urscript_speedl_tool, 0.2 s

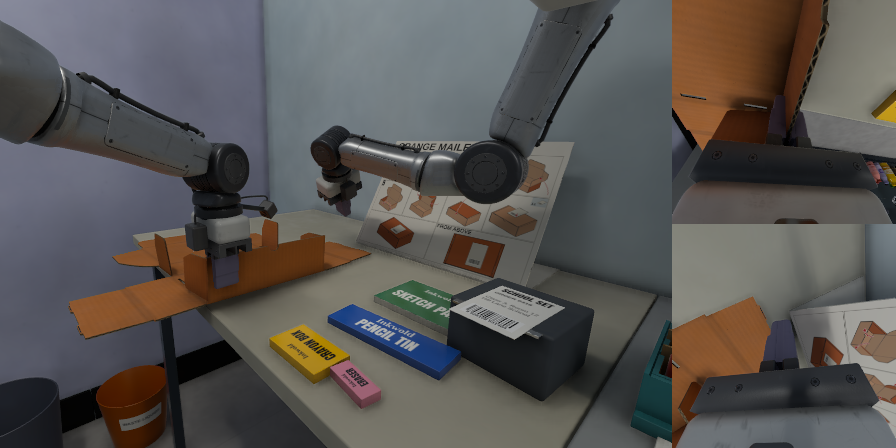R 20 160 846, 16 86 48, 79 -40 46, 0. L -176 211 514, 0 100 2, 69 2 -72, 3. Base. Camera 260, 0 23 97, 100 -1 0

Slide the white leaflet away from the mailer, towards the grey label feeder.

speedl(in_tool([0.094, 0.000, 0.066, -0.36, -0.17, -0.40]), a=5) # right
rq_move(255) # right
speedl(in_tool([0.000, 0.000, 0.000, 0.00, 0.00, 0.00]), a=5) # left
rq_move(255) # left
set_base([0.000, 0.000, 0.00])
